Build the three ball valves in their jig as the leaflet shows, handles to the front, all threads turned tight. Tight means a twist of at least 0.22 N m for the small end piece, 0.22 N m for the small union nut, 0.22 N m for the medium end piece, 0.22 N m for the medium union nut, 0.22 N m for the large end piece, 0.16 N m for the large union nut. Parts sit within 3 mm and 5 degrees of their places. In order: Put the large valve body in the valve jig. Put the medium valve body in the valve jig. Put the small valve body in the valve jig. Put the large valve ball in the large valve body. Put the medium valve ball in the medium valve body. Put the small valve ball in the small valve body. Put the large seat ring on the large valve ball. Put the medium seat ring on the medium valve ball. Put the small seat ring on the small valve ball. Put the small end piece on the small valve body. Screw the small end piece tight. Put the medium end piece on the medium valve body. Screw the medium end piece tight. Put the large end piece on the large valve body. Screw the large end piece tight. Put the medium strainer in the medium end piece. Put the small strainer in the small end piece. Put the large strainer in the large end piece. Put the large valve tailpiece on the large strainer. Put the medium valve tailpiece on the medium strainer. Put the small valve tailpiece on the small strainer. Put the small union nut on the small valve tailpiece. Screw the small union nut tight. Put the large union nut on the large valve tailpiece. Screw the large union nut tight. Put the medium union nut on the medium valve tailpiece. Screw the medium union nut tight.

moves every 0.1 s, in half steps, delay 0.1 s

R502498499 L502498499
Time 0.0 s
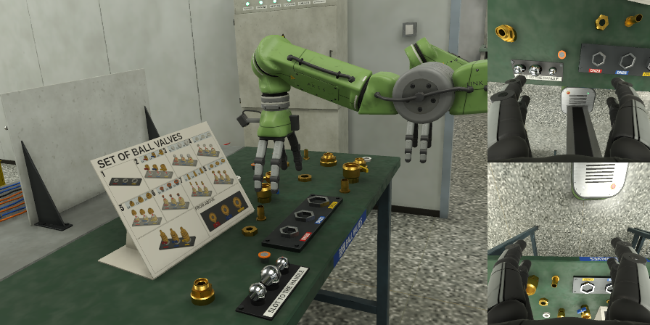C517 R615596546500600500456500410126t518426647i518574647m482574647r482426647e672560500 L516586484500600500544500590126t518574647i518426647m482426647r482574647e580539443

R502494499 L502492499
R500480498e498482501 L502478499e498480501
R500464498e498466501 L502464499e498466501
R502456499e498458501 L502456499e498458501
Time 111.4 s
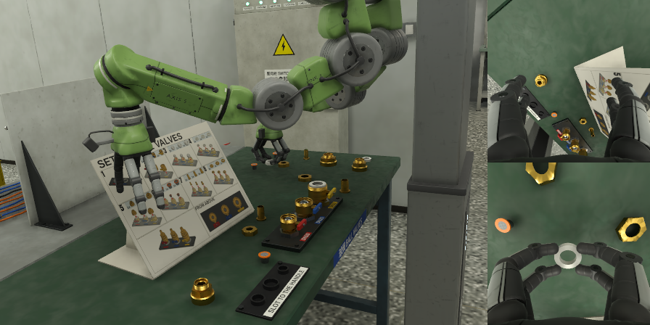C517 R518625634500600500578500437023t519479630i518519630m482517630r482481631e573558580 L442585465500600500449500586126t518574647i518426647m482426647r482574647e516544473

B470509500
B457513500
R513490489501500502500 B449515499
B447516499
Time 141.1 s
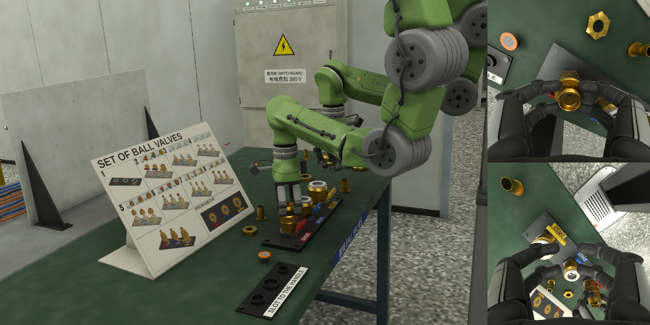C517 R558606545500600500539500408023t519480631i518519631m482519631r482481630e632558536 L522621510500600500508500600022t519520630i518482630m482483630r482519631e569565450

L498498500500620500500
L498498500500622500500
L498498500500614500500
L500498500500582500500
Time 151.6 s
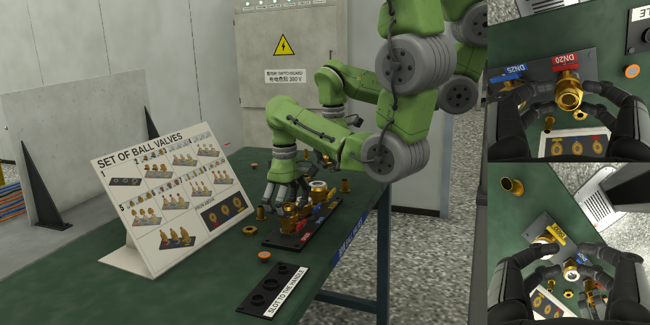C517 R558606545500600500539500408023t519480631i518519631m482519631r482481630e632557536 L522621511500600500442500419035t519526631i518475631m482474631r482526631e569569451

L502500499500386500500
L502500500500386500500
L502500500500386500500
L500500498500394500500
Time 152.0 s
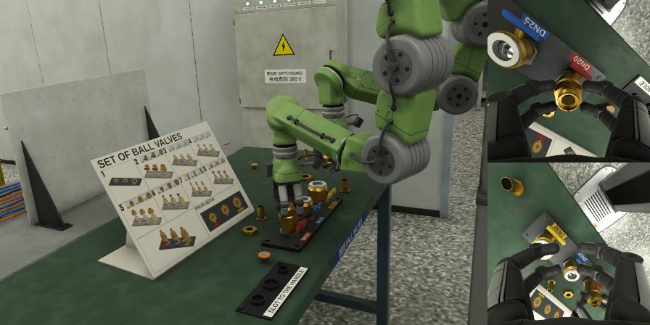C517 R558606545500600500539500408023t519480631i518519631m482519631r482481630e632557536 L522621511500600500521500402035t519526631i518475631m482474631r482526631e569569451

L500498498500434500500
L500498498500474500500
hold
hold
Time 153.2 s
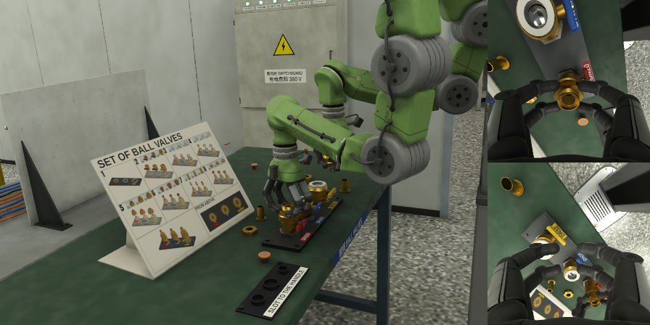C517 R558606546500600500539500408023t519480631i518519631m482519631r482481630e632557536 L521621511500600500561500421024t519520631i518480631m482481631r482519631e569569451

L502500499500592500500t500492495i500516491m500515491r500484491
L502498499500610500500t500493496m500514492
L502498499500618500500t500491496i500518491m500516491r500482490
L502498499500620500500t499490495i500520489m500518490r500480489
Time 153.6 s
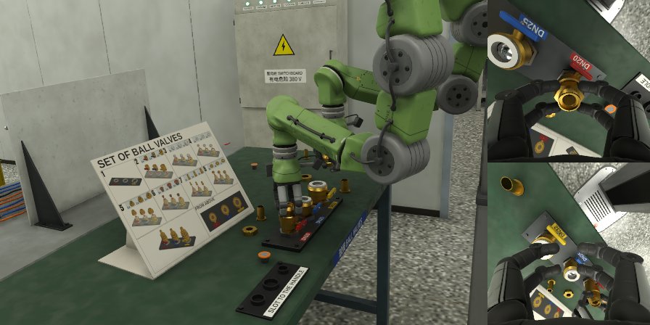C517 R557606545500600500539500408023t519480631i518519631m482519631r482481630e632557536 L521621511500600500497500400022t519519629i518481630m482482630r482519631e569569451

L500498498500620500500i500520488m500519488r500479487
L500500498500620500500m500519489r500479488
L500500498500620500500t500489494
L500498498500620500500
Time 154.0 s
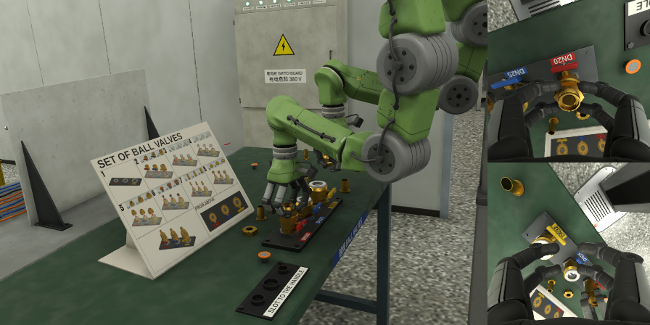C517 R558606545500600500539500408023t519480631i518519631m482519631r482481630e632557536 L522621511500600500421500439022t518520630i518481631m482482630r482519631e569568451

L500498498500620500500
L500500498500622500500
L500500500500622500500
L500500498500620500500
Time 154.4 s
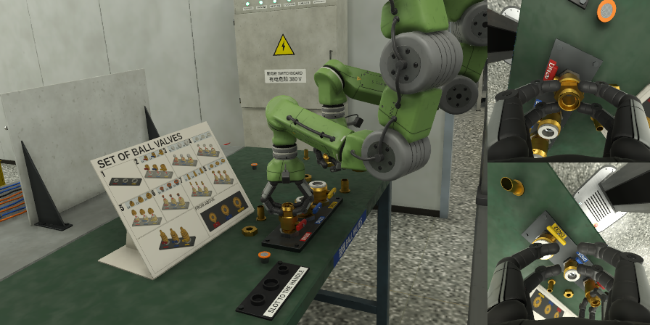C517 R558606546500600500539500408023t519480631i518519631m482519631r482481630e632557536 L522621511500600500403500522022t518520630i518481631m482482630r482519631e569567451

L500498498500620500500
L500500500500620500500
L500500500500620500500
L500500498500620500500
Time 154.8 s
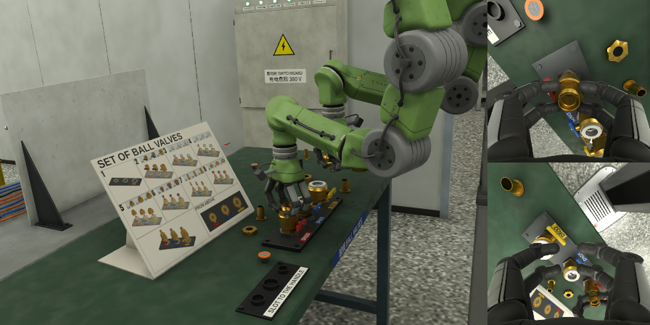C517 R558606545500600500539500408023t519480631i518519631m482519631r482481630e632557536 L522621511500600500455500589022t518520630i518481631m482482630r482519631e569566451

L500500500500620500500
L500500500500622500500
L500500500500622500500
L500500500500620500500
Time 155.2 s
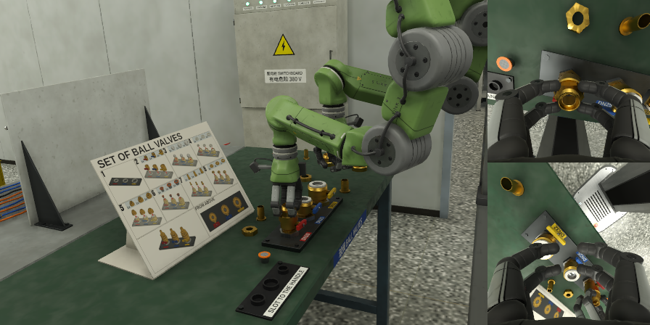C517 R558606545500600500539500408023t519480631i518519631m482519631r482481630e632557536 L522621511500600500540500592022t518520630i518481631m482482630r482519631e569565450

L500500500500620500500
L500500500500614500500
L500498500500582500500
L500498500500546500500
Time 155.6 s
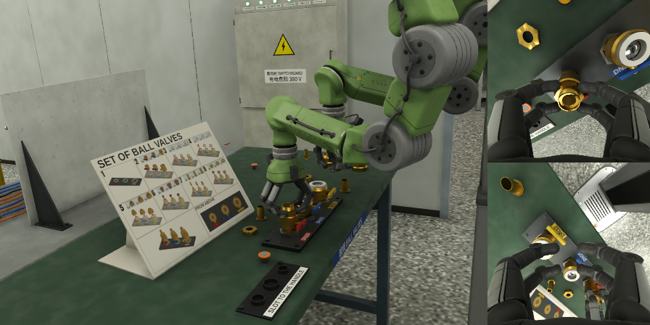C517 R558606545500600500539500408023t519480631i518519631m482519631r482481630e632557536 L522621511500600500595500532022t518520630i518481631m482482630r482519631e569563450

L502498500500518500500t500491495i500518490m500517491r500481490
Lt500493496i500515492m500514493r500485492
hold
L500498500500500500500
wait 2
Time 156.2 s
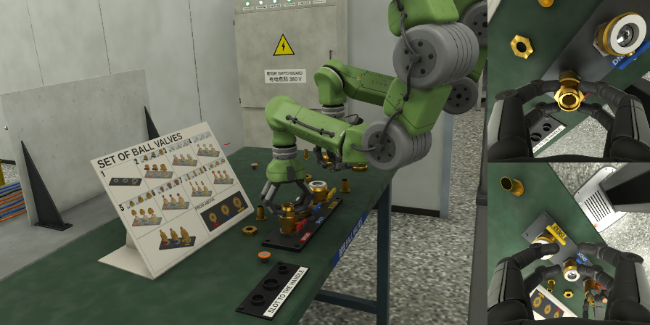C517 R557606545500600500539500408023t519480631i518519631m482519631r482481630e632557536 L521621511500600500598500519022t518520630i518481631m482482630r482519631e569563450

R502504500 L502504500t500495497i500511494m500510495r500488494
L502504500500498500500t500498499i500504498m500504498r500496498
L502504500500496500500t500501500i500499500m500499500r500501500
R500500500 L502504500500490500500t500502500
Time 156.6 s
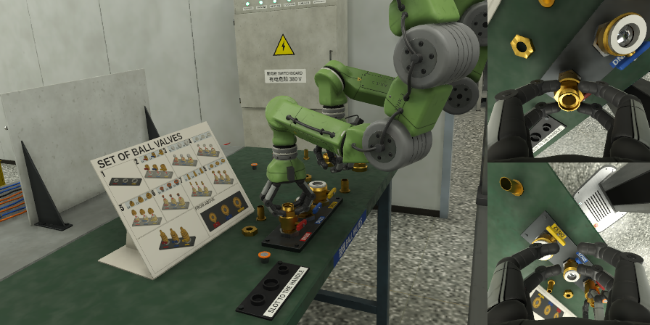C517 R558606545500600500539500408023t519480631i518519631m482519631r482481630e633558536 L521621511500600500598500520022t518520630i518481631m482482630r482519631e569563450

L502504500500472500500t500503500i500498500m500498500r500502500
L502502499500450500500t500503500i500497500m500497500r500503500
L502500499500420500500t500504500i500494500m500494500r500506500
L500498498500398500500t500503501m500494500r500504500
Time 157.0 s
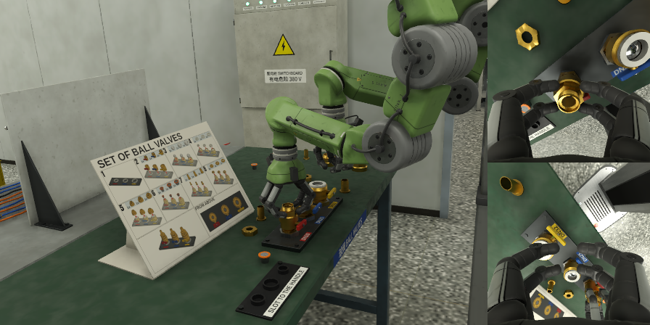C517 R558606546500600500539500408023t519480631i518519631m482519631r482481630e633558536 L522622511500600500589500546028t518523630i518479631m482478631r482522631e569563450

L500498498500388500500m500495500r500503500
L500500498500386500500m500498500
L502500500500386500500m500501500
L500498500500388500500
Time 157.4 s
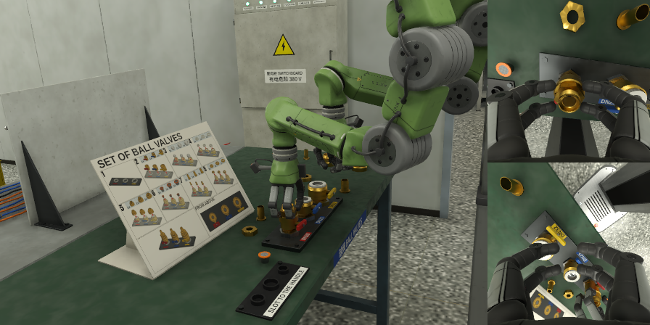C517 R558606545500600500539500408023t519480631i518519631m482519631r482481630e633558536 L522622511500600500528500596035t518526631i518475631m482473631r482525631e569564450

L502500500500388500500m500501500
L502500499500386500500
L500498500500386500500
L500500498498386500500
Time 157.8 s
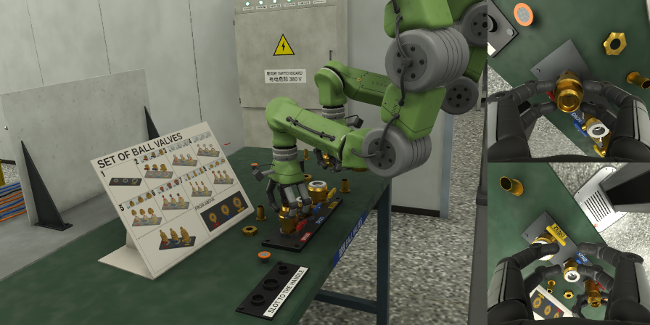C517 R558606546500600500539500408023t519480631i518519631m482519631r482481630e633558536 L522622511500600500448500585035t518525631i518474631m482475631r482525631e569566450

L500500498498386500500
L500498500500386500500
L502498500500386500500
L502500500500388500500
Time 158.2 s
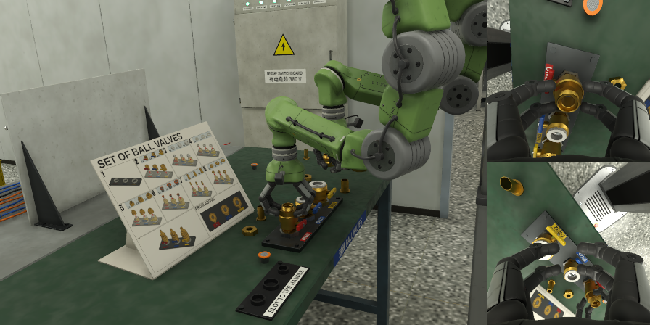C517 R558606546500600500539500408023t519480631i518519631m482519631r482481630e633558536 L521621511500600500402500519035t518525631i518474631m482475631r482525631e569567451

L502500499500388500500
L502500499500386500500
L500500498500386500500
L500498500500386500500
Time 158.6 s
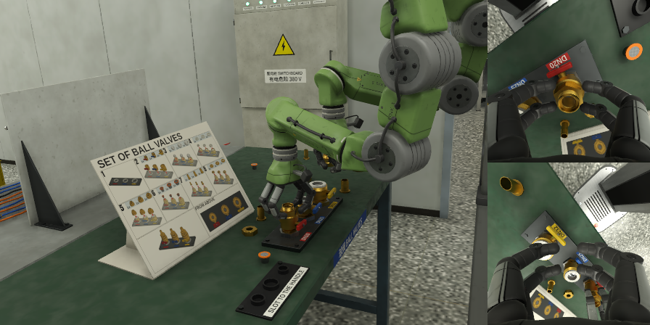C517 R558606545500600500539500408023t519480631i518519631m482519631r482481630e633558536 L522622511500600500420500440035t518525631i518474631m482475631r482525631e569568450

L500500498500386500500
L500500500500388500500
L500500500500388500500
L502498500500386500500
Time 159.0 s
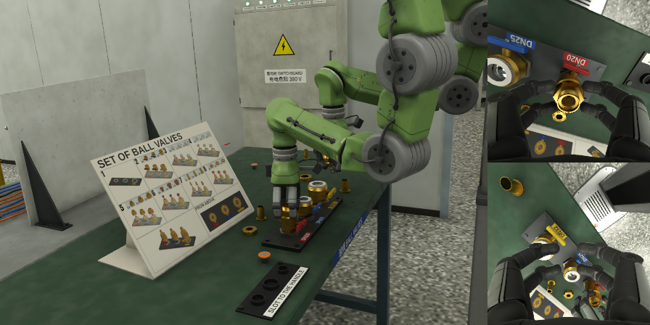C517 R558606545500600500539500408023t519480631i518519631m482519631r482481630e633558536 L521622511500600500489500401035t518525631i518474631m482475631r482525631e569568450

L502500499500386500500
L500498498500394500500
L500498498500432500500
L502500499500474500500
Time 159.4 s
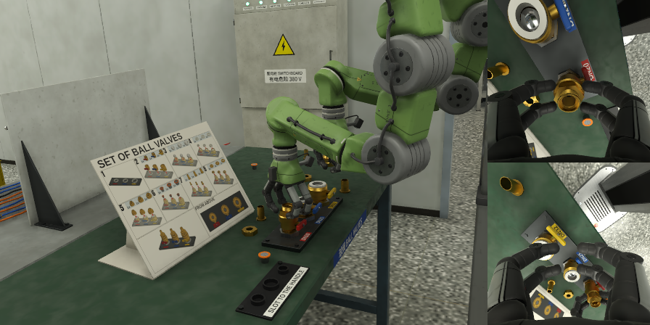C517 R558606546500600500539500408023t519480631i518519631m482519631r482481630e633558536 L521622511500600500562500422035t518525631i518474631m482475631r482525631e569569451

L502500499
hold
Lt500497500i500503500m500503500r500497500
Lt500492500i500508500m500508500r500492500
L500500500500502500500t500499499i500502499m500502499r500498499
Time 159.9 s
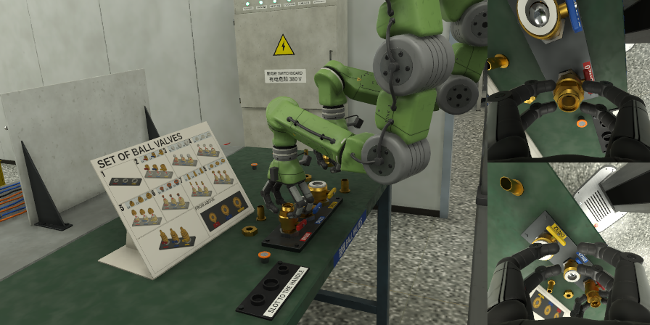C517 R558606546500600500539500408023t519480631i518519631m482519631r482481630e633558536 L522622511500600500566500425034t518525631i518475631m482475631r482525631e569569451

Lt500496497i500508496m500508496r500492496
L502498499500502500500t500499500i500503500m500503500r500497500
L502498499i500504501m500504501r500496501
L502500499500502500500t500502501i500499501m500499501r500501501
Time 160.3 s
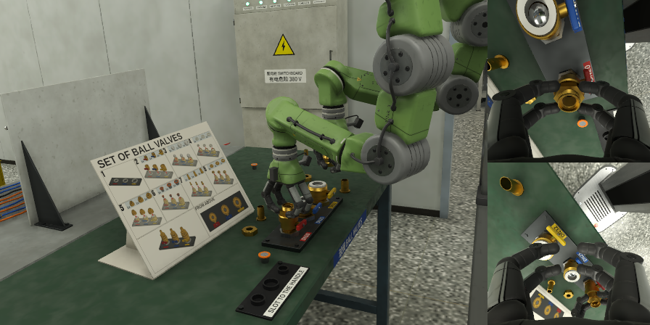C517 R558606546500600500539500408023t519480631i518519631m482519631r482481630e633558536 L521622511500600500565500424023t518520629i518480629m482481629r482520629e569569451

L502500499t500497498i500507497m500507497r500493496
L502500499500508500500t500492495i500514492m500514492r500485491
L500500500500532500500t500488494i500519489m500519489r500481489
L500498500500562500500
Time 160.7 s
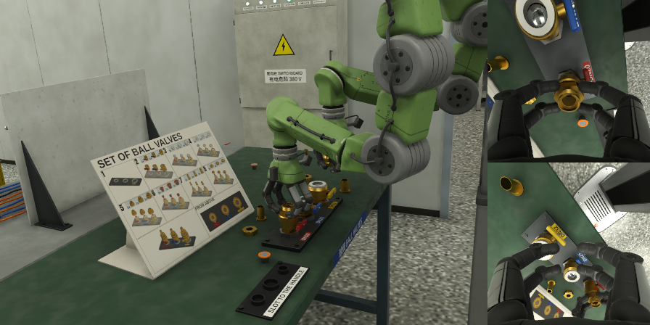C517 R558606546500600500539500408023t519480631i518519631m482519631r482481630e633558536 L522622511500600500563500422023t518520629i518481630m482482630r482519630e569569451

L502498499500590500500
L500498498502610500500
L500498500502618500500
L500498500500620502500
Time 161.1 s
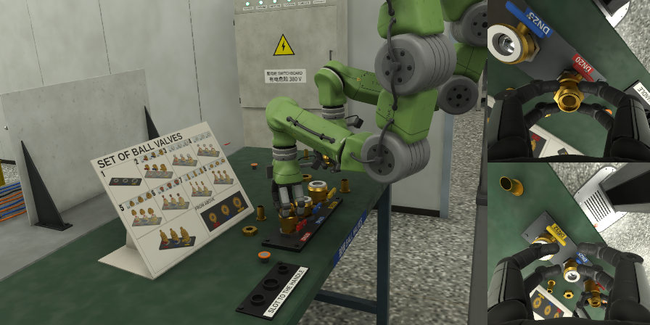C517 R558606546500600500539500408023t519480631i518519631m482519631r482481630e633558536 L522622511500600500508500400022t518519629i518481630m482482630r482519630e569569451

L500498500500620502500
L500498498500622500500
L500498498500622500500
L500498498500618500500
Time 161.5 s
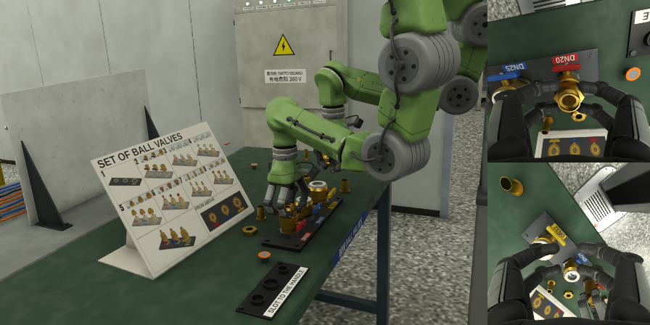C517 R558606546500600500539500408023t519480631i518519631m482519631r482481630e633558536 L522622511500600500428500430022t518519629i518481630m482482630r482519630e569568451

L500498498502600500500
L500498498502582500500
L500498500500568500500
L500498500500560500500
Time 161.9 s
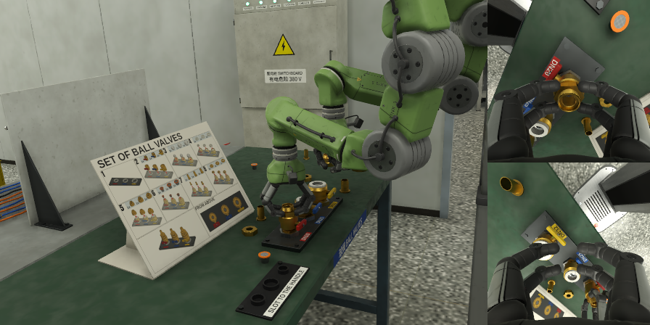C517 R558606546500600500539500408023t519480631i518519631m482519631r482481630e633558536 L522622511500600500400500497022t518519629i518481630m482482630r482519630e569567450

L500498500500558500500
L500498498500558500500
L500498498500558500500
L500498498500556500500
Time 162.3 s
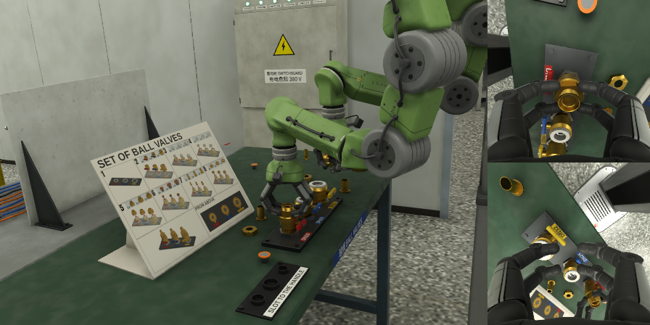C517 R558606545500600500539500408023t519480631i518519631m482519631r482481630e633558536 L521622511500600500408500540022t518519629i518481630m482482630r482519630e569566451

L500498500500556500500
L502498500500556500500
L502498499500558500500
L500498498500558500500
